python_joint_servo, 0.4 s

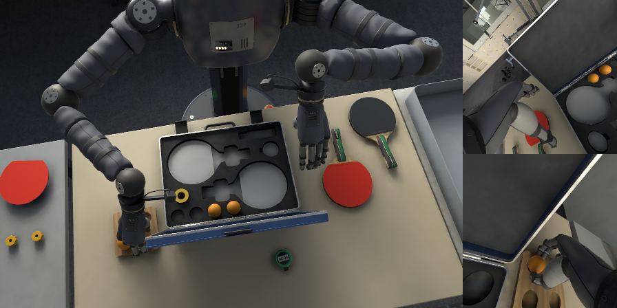R joints 66 56 -74 97 45 -67 60, 612 -312 35, 0 0 -100, 97 -23 0, 35, tips 15 22 125, 24 73 126, 6 72 126, -10 40 66, -22 39 59. L joints 96 47 -73 129 69 -98 78, 460 139 233, 0 0 -100, -100 0 0, 96, tips 15 12 123, 21 -106 124, 4 -106 125, -13 -107 122, -28 -104 102. Torso joints 621. Base. Camera 842 -66 1138, -39 2 -92, 11 99 -2
right.servo_j([1.161, 0.971, -1.291, 1.696, 0.790, -1.174, 1.052])
right.gripper.move(0.035)
right.move_thumb(0.015, 0.022, 0.125)
right.move_index(0.024, 0.073, 0.126)
right.move_middle(0.006, 0.072, 0.126)
right.move_ring(-0.010, 0.040, 0.066)
right.move_little(-0.022, 0.039, 0.059)
left.servo_j([1.670, 0.812, -1.281, 2.249, 1.208, -1.705, 1.359])
left.gripper.move(0.096)
left.move_thumb(0.015, 0.012, 0.123)
left.move_index(0.021, -0.106, 0.124)
left.move_middle(0.004, -0.106, 0.125)
left.move_ring(-0.013, -0.107, 0.122)
left.move_little(-0.028, -0.104, 0.102)
torso.move(0.621)
base.move(0.000, 0.000, 0.000)

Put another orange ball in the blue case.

right.servo_j([1.172, 0.975, -1.285, 1.705, 0.802, -1.189, 1.046])
right.gripper.move(0.020)
right.move_thumb(0.015, 0.025, 0.124)
right.move_index(0.024, 0.069, 0.126)
right.move_middle(0.006, 0.070, 0.125)
right.move_ring(-0.010, 0.040, 0.063)
right.move_little(-0.021, 0.039, 0.056)
